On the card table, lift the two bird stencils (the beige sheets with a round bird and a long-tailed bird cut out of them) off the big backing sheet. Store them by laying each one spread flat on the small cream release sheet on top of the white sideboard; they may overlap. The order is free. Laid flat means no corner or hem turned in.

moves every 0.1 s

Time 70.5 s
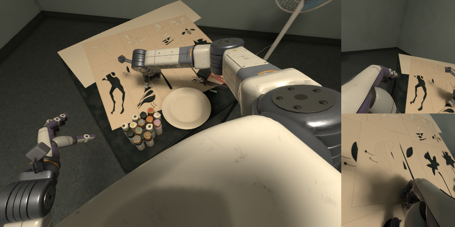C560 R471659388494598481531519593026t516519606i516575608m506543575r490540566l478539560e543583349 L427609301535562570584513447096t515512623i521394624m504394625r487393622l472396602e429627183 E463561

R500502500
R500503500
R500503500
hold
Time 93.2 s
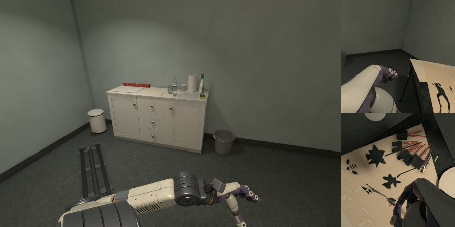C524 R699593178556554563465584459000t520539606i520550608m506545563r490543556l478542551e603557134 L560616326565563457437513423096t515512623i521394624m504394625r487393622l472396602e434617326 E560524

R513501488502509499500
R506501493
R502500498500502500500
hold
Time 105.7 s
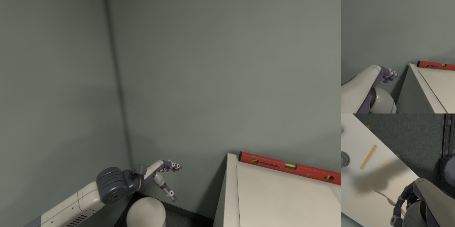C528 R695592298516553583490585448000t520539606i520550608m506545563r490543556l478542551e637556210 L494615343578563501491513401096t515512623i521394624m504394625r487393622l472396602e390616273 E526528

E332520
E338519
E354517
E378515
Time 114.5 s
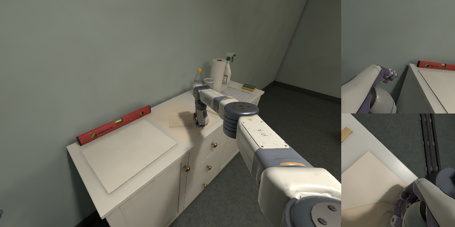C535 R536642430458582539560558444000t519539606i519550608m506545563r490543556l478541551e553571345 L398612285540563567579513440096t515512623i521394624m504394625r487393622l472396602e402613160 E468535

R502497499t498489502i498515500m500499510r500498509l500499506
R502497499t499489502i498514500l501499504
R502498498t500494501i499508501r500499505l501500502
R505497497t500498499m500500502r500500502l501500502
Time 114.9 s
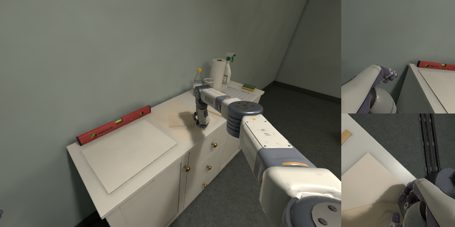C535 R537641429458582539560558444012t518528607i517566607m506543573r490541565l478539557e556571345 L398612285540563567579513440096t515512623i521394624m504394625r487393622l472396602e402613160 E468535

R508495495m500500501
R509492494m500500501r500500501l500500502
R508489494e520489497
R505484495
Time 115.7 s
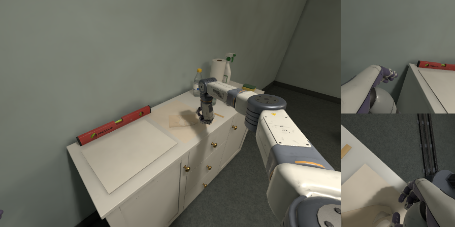C535 R541630426458582539560558444012t518528606i518566608m506543574r490540566l478539559e568564343 L398612285540562567579513440096t515512623i521394624m504394625r487393622l472396602e402613160 E468535

hold
hold
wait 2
Rt503502501i499503502m500500501
Rt525514503i499517509m499499515r500499504l500500501
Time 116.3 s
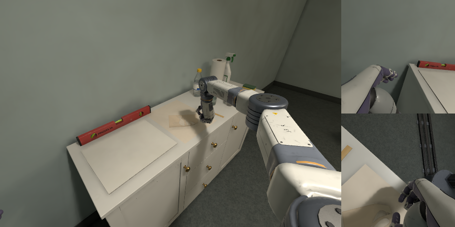C535 R541629426458582539560558444012t518528606i517567608m506543574r490540566l478539559e569563343 L398612285540563567579513440096t515512623i521394624m504394625r487393622l472396602e402613160 E468535

Rt543533495i500551505m497529545r498509534l500499514
Rt544549482i507562494m497581544r494551554l493521541
Rt522556469i507555480m499602514r493595532l481564537
Rt494548470i508524487m501577486r493589501l479578513
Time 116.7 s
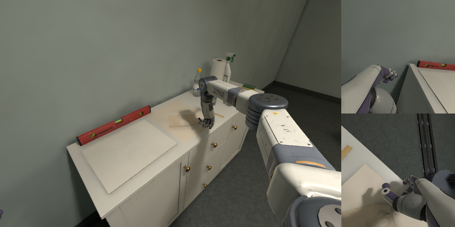C535 R541629426458582539560558444029t566566599i520624612m503595627r486566616l477547590e569563343 L398612285540563567579513440096t515512623i521394624m504394625r487393622l472396602e402613160 E468535

Rt489528481i505509492r499550482l487560487
Rt494510492i502498502m500507494l497520489
Rt499493506i495479517m499480512r501494504l501505495
Rt494477513i491447528m499432515r502456516l503482511
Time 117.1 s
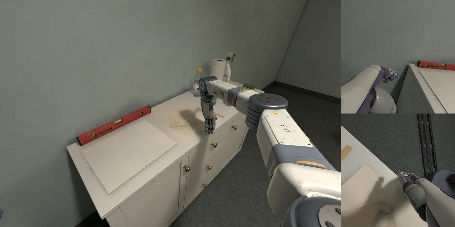C535 R541629426458582539560558444023t560601576i524635606m504643611r483636606l459617591e569563343 L398612285540563567579513440096t515512623i521394624m504394625r487393622l472396602e402613160 E468535

Rt482464513i492421521m501404483r505414496l511442508
Rt470456502i497434508m503423457r507416459l517425481
Rt471464494i500463498m502464457r506451447l514444458
Rt481479494l510479465
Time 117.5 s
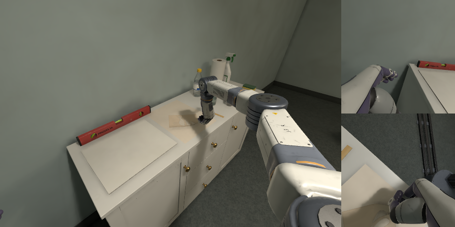C535 R541629426458582539560558444000t536561587i516558627m505547589r489544588l471546588e569563343 L398612285540563567579513440096t515512623i521394624m504394625r487393622l472396602e402613160 E468535

Rt492491496i500497499m500498493
Rt496495498i500498499m500500495r500500497l501500495
Ri501496499l500501496
R499501501501499498500t498498499i500497500
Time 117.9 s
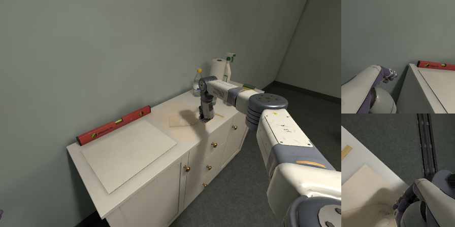C535 R541629426458582539560558444000t523545581i517552625m506543576r490540567l478538561e569563343 L398612285540563567579513440096t515512623i521394624m504394625r487393622l472396602e402613160 E468535

R497501502502498496500
R494503504503495493500i500498499
R492504506504493490500
R490506507505491487500
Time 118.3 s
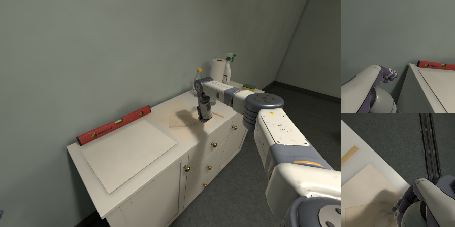C535 R540630427463584540568554450000t521544580i517546624m506544574r490540566l478539560e566563344 L398612285540563567579513440096t515512623i521394624m504394625r487393622l472396602e402613160 E468535

R489506507506491486500
R489506507507490485500i500502501
R489506507507490486500
R488506507507490486500
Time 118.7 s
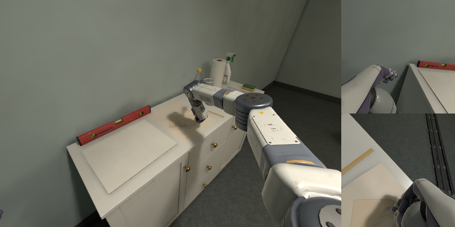C535 R535633430474586543584542465000t521544580i518547624m506544574r490540566l478539560e560564345 L398612285540563567579513440096t515512623i521394624m504394625r487393622l472396602e402613160 E468535

R489507506507490486500
R489507506507490486500
R491507506506491486500
R492506505505492487500e483501502
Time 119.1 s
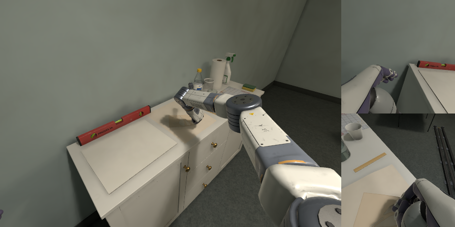C535 R532636433485586548594527481000t521544580i518548625m506544574r490540566l478539560e554566346 L398612285540563567579513440096t515512623i521394624m504394625r487393622l472396602e402613160 E468535

R495505503505493490500
R497506501504495493500
R501511498
R503513497
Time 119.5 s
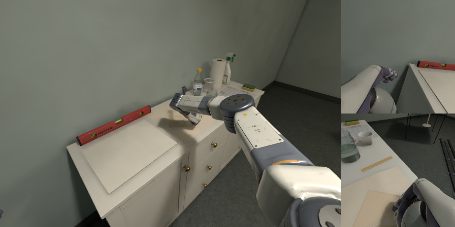C535 R531638434491585551598517489000t521544580i518548625m506544574r490540566l478539560e551567346 L398612285540563567579513440096t515512623i521394624m504394625r487393622l472396602e402613160 E468535

R505514496
R506513495500500500500
R507512495
R506505496
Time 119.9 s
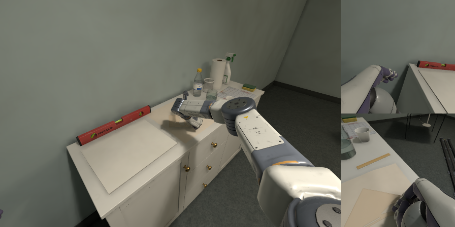C535 R533644432491585551598517489000t521544580i518547624m506544574r490540566l478539560e553569346 L398612285540563567579513440096t515512623i521394624m504394625r487393622l472396602e402613160 E468535

R504494497
R505490496i499502501
R508492493
R510499491
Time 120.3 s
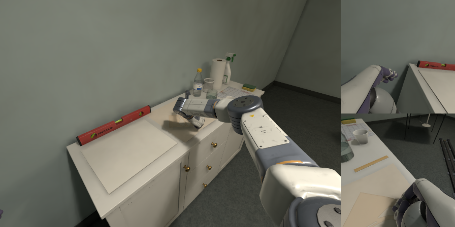C535 R535641431491585552598517489000t521544580i517548625m506544574r490540566l478539560e558567345 L398612285540563567579513440096t515512623i521394624m504394625r487393622l472396602e402613160 E468535

R508505492
R506508495
R506510496
R504504497
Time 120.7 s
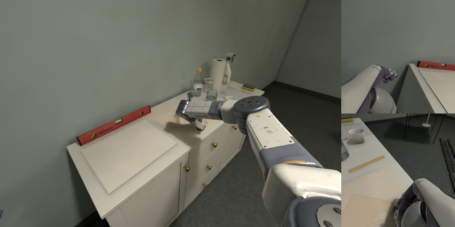C535 R538643428491585552598517489000t521544580i517547624m506544574r490540566l478539560e562567345 L398612285540563567579513440096t515512623i521394624m504394625r487393622l472396602e402613160 E468535

R501494498
R491489499
R480491499e488495503
R471496498e478497505
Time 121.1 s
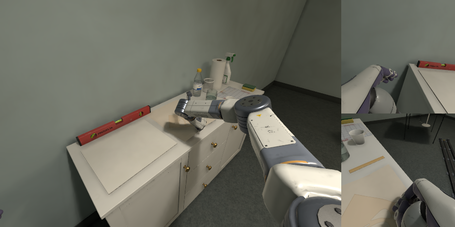C535 R535641427491585551598517489000t521544580i517548625m506544574r490540566l478539560e561566345 L398612285540563567579513440096t515512623i521394624m504394625r487393622l472396602e402613160 E468535

R467498498
R467500498
R469500498
R475502498
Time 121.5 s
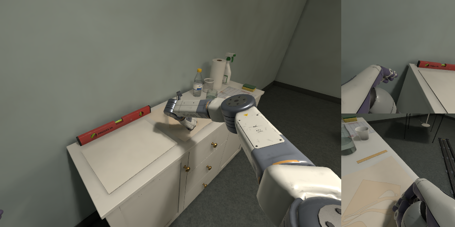C535 R522641426491585551598517489000t521544580i517548625m506544574r490540566l478539560e551566346 L398612285540563567579513440096t515512623i521394624m504394625r487393622l472396602e402613160 E468535

R483505499
R492509499
R497511500
R498506500
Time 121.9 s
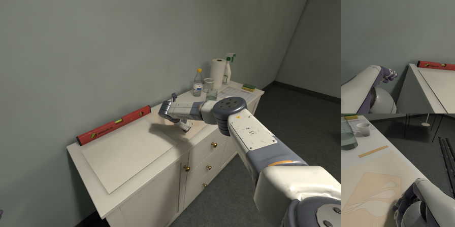C535 R517644426491585551598517489000t521544580i517548625m506544574r490540566l478539560e546569346 L398612285540563567579513440096t515512623i521394624m504394625r487393622l472396602e402613160 E468535

R496494500
R487489499
R475491499
R465496498
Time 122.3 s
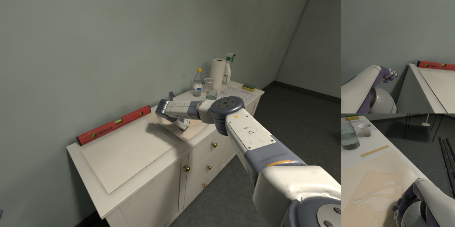C535 R512641425491585551598517489000t521544580i517548625m506544574r490540566l478539560e543568346 L398612285540563567579513440096t515512623i521394624m504394625r487393622l472396602e402613160 E468535

R462499498
R468501498
R477505499
R487508500
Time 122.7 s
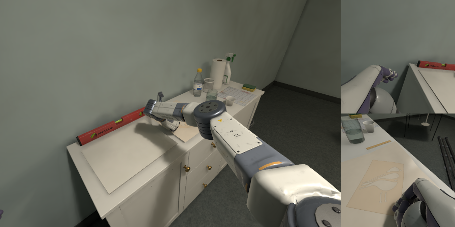C535 R500641425491585551598517489000t521544580i517548625m506544574r490540566l478539560e530571344 L398612285540563567579513440096t515512623i521394624m504394625r487393622l472396602e403613160 E468535

R494511500
R501506498e500498500
R504494496
R508482494
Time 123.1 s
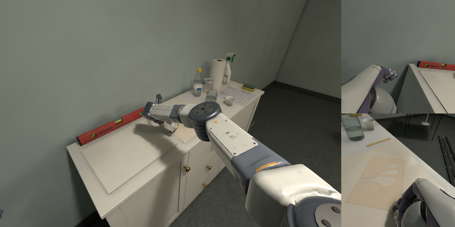C535 R498644424491585551598517489000t521544580i517548624m506544574r490540566l478539560e529571344 L398612285540563567579513440096t515512623i521394624m504394625r487393622l472396602e402613160 E468535

R510476493
R511473492
R510473492
R509475493
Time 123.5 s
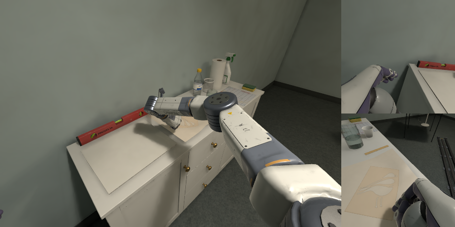C535 R502634421491585552598517489000t521544580i517548625m506544574r490540566l478539560e539564347 L398612285540562567579513440096t515512623i521394624m504394625r487393622l472396602e402613160 E468535

R507480494
R505487496
hold
hold
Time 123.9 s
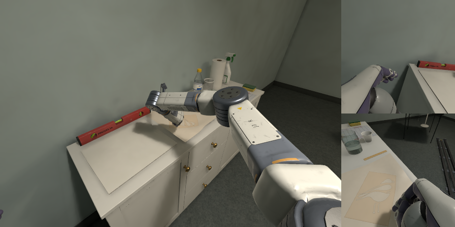C535 R505627419491585551598517489000t521544580i517548625m506544574r490540566l478539560e544560347 L398612285540563567579513440096t515512623i521394624m504394625r487393622l472396602e402613160 E468535

hold
hold
hold
R502491495
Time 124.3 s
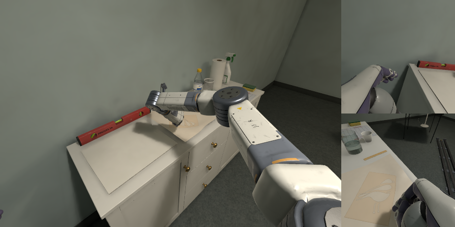C535 R505627419491585551598517489000t521544580i517548625m506544574r490540566l478539560e544560347 L398612285540563567579513440096t515512623i521394624m504394625r487393622l472396602e402613160 E468535

R505480489
R508469482e526487499
R508466478e528493499
R506468478499497500500e526495498
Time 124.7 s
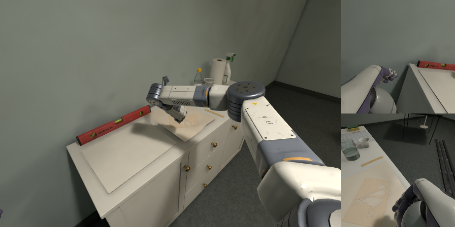C535 R507614411490585552598518489000t521544580i517548625m506544574r490540566l478539560e553556347 L398611285540563567579513440096t515512623i521394624m504394625r487393622l472396602e402613160 E468535

R502475481497493500500
R500483486496488501500
R500489490494485501500
R500492492493483501500
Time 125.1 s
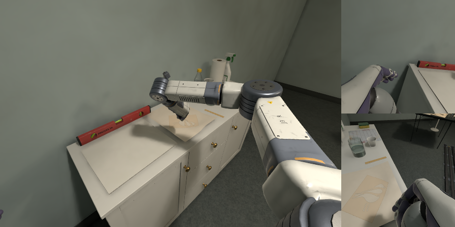C535 R508608406483588545598518503000t521544580i517548625m506544574r490540566l478539560e562554345 L398612285540562567579513440096t515512623i521394624m504394625r487393622l472396602e402613160 E468535

R499492492493482502500
R498493492494481502500
R497493492494481502500
R497494492493482501500
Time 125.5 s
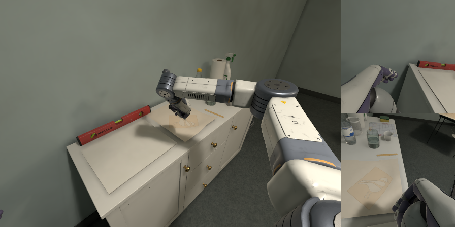C535 R506605402470590531594522527000t521544580i517548625m506544574r490540566l478539560e569552343 L398612285540562567579513440096t515512623i521394624m504394625r487393622l472396602e402613160 E468535

R497494491493482501500
R496494491494482502500e513493495
R496494492494482502500e513495495
R496494492494482501500e510497496
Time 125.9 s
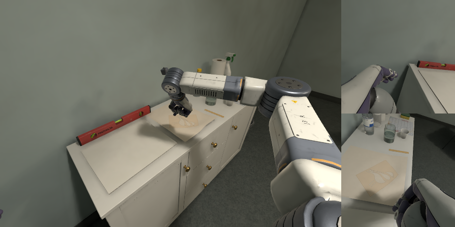C535 R504603397462592512583527549000t521544580i517548625m506544574r490540566l478539560e575551341 L398612285540562567579513440096t515512623i521394624m504394625r487393622l472396602e402613160 E468535

R495495491493481501500
R495494492493481502500
R495494492493482502500
R496494491494482502500
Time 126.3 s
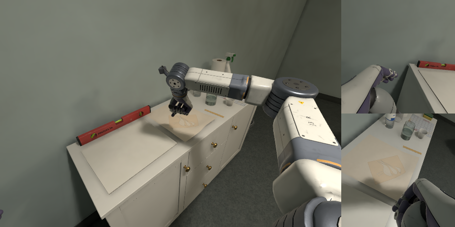C535 R502600393460591493567534566000t521544580i517548625m506544574r490540566l478539560e578550340 L398612285540563567579513440096t515512623i521394624m504394625r487393622l472396602e402613160 E468535

R496494491494482502500
R496495492494482501500
R494495492493482501500
R494495491493482501500
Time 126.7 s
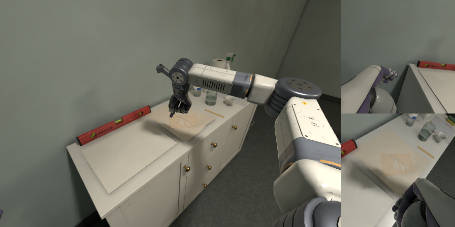C535 R500598389462589475547542578000t521544580i517548625m506544574r490540566l478539560e579550339 L398612285540563567579513440096t515512623i521394624m504394625r487393622l472396602e402613160 E468535

R494494491493481502500
R495494491494481502500e499496500
R494494492494482502500
R494495492494484501500
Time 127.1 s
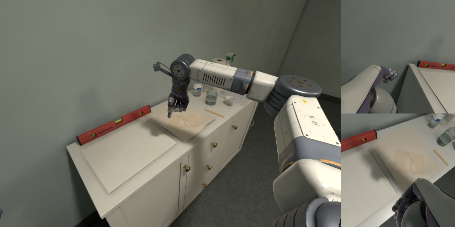C535 R499595385468586460528549583000t521544580i517548625m506544574r490540566l478539560e578549340 L398612285540563567579513440096t515512623i521394624m504394625r487393622l472396602e402613160 E468535

R495496493494485501500
R497497494496488501500
R498498496497492501500
R498499498499496500500
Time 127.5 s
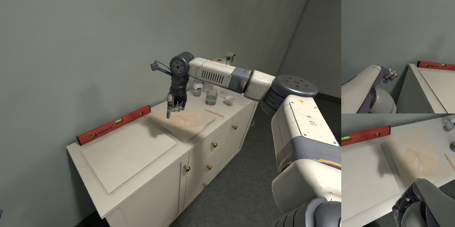C535 R497594382475583450512554583000t521544580i517548625m506544574r490540566l478539560e577549340 L398612285540563567579513440096t515512623i521394624m504394625r487393622l472396602e402613160 E468535

R499500499
R500500500500500500500
hold
hold
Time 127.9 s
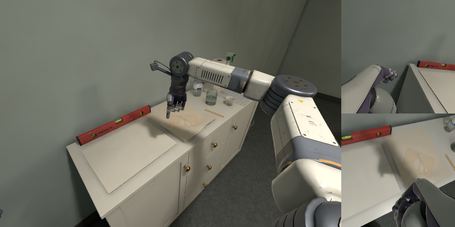C535 R497594382475583449512554583000t521544580i517548625m506544574r490540566l478539560e576549341 L398612285540563567579513440096t515512623i521394624m504394625r487393622l472396602e402613160 E468535

hold
hold
B498498499
B496495498
B494491497
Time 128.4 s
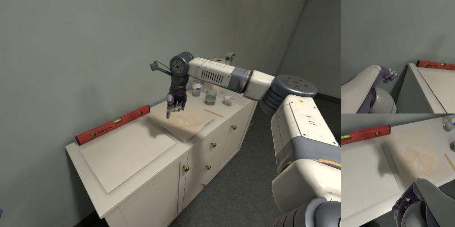C535 R497594382475583449512554583000t521544580i517548625m506544574r490540566l478539560e576549341 L398612285541562567579513440096t515512623i521394624m504394625r487393622l472396602e402613160 E468535

B492487497
B489483496
B486479494
B483475492
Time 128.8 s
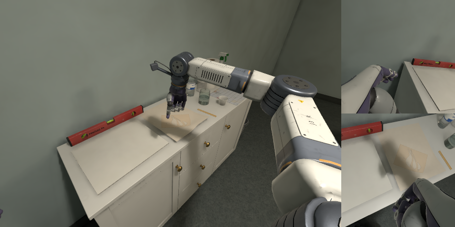C535 R497594382475583449512554583000t521544580i517548625m506544574r490540566l478539560e577549340 L398612285541562567579513440096t515512623i521394624m504394625r487393622l472396602e403613160 E468535

B481471492
B480468491
B478465490
B476461489
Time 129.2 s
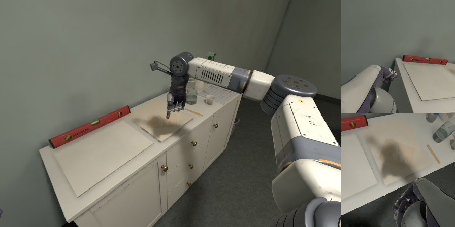C535 R497594382475583449512554583000t521544580i517548625m506544574r490540566l478539560e577549340 L398612285540563567579513440096t515512623i521394624m504394625r487393622l472396602e402613160 E468535

B474456488
B472453487
B470450486
B470448485
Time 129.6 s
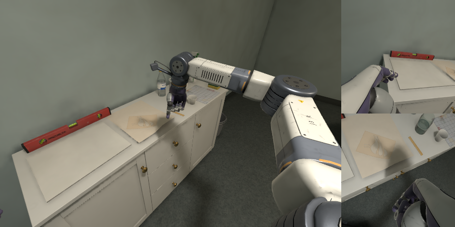C535 R497594382475583449512554583000t521544580i517548625m506544574r490540566l478539560e572549341 L398612285540563567579513440096t515512623i521394624m504394625r487393622l472396602e399613159 E468535

B469445485
B468442484
B467438484
B467436483
